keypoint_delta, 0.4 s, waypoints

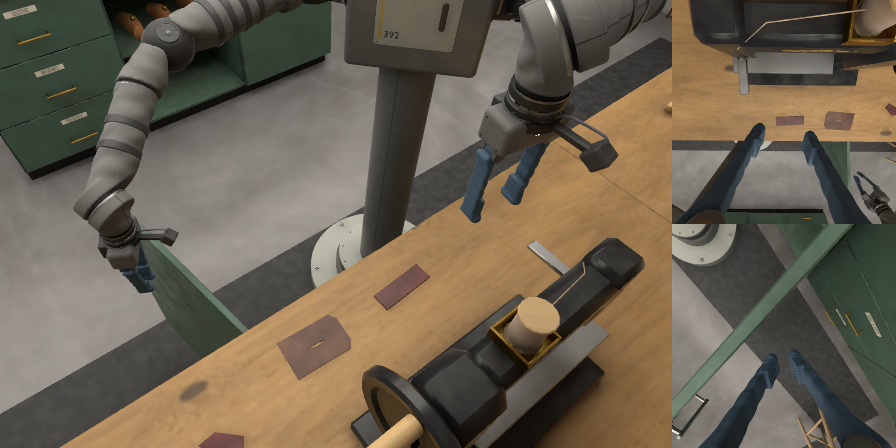R -391 920 551, 1 100 -3, 18 -3 -98, 15. L 228 511 443, 0 100 0, -89 0 -46, 56. Camera 1728, 2 79 61, 100 -2 0

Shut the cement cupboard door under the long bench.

R501514500501500501501500501 L501500500499500500499500500
